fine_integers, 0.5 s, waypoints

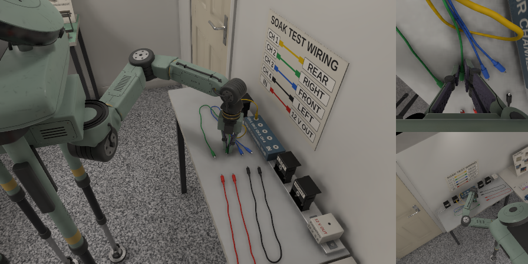R 678 44 19, 0 0 -100, 88 -47 0, 10. Base. Camera 375 -657 756, 19 73 -66, 97 -26 -1
67761,4407,1901,-26962,-16108,-11,981,0,0,0

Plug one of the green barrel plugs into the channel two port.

69386,5001,11484,-28551,-14431,-2306,46,1,0,0
